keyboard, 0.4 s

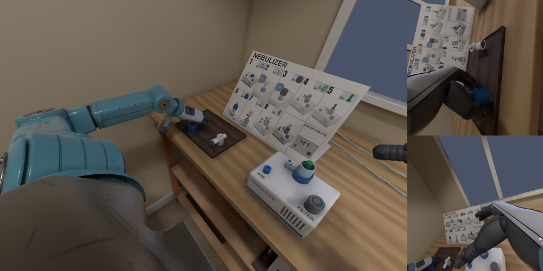R 239 131 152, -47 42 78, 84 -4 53, 96, tips 15 -12 123, 21 106 124, 4 106 125. L -42 463 571, -6 89 46, -99 0 -12, 58, tips 15 -11 125, 23 -83 126, 6 -84 125. Base. Head 53 42. Camera 493, 0 67 74, 100 0 0

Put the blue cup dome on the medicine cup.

L> x10 thumb 0 -6 0 index 0 4 0 middle 1 5 0
